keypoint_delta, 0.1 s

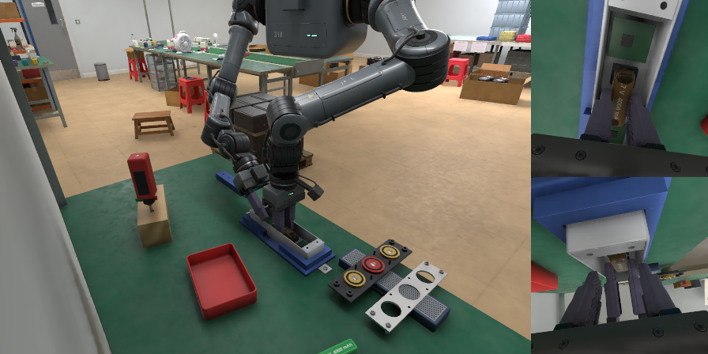R 7 453 665, 48 63 -61, 78 1 62, 47. L 36 476 630, 0 100 0, -78 0 -62, 21. Base. Camera 515, -1 47 88, 100 2 0

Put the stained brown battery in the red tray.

R500504501497502500504501506 L500492500517501513484501487 B500500500
